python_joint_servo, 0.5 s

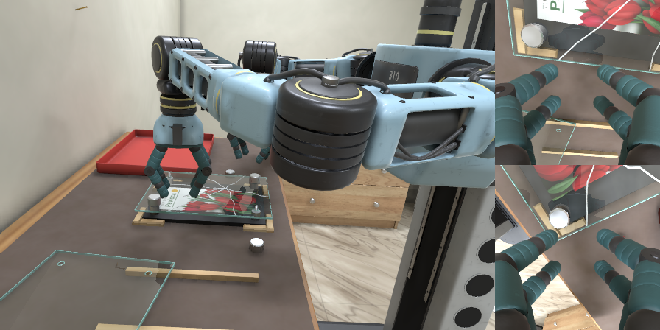R joints 80 41 -75 124 88 -102 108, 367 -106 857, 0 0 -100, 90 -45 0, 36, tips 19 -26 131, 19 26 131, -19 26 131, -19 -26 131. L joints 86 29 -79 88 -94 99 -114, 504 101 857, -1 0 -100, -99 -12 1, 36, tips 18 26 131, 19 -26 131, -19 -26 131, -19 26 131. Torso joints 561. Base. Camera 409 670 1118, -4 -94 -35, -100 2 7
right.servo_j([1.398, 0.719, -1.300, 2.166, 1.544, -1.773, 1.888])
right.gripper.move(0.036)
right.move_thumb(0.019, -0.026, 0.131)
right.move_index(0.019, 0.026, 0.131)
right.move_middle(-0.019, 0.026, 0.131)
right.move_ring(-0.019, -0.026, 0.131)
left.servo_j([1.494, 0.501, -1.381, 1.538, -1.638, 1.726, -1.998])
left.gripper.move(0.036)
left.move_thumb(0.018, 0.026, 0.131)
left.move_index(0.019, -0.026, 0.131)
left.move_middle(-0.019, -0.026, 0.131)
left.move_ring(-0.019, 0.026, 0.131)
torso.move(0.561)
base.move(0.000, 0.000, 0.000)

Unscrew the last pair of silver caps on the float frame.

right.servo_j([1.425, 0.641, -1.310, 2.213, 1.577, -1.784, 2.754])
left.servo_j([1.547, 0.291, -1.409, 1.145, -1.665, 1.696, -2.726])
left.move_thumb(0.018, 0.027, 0.131)
left.move_index(0.019, -0.026, 0.132)
left.move_middle(-0.019, -0.025, 0.131)
left.move_ring(-0.019, 0.026, 0.132)
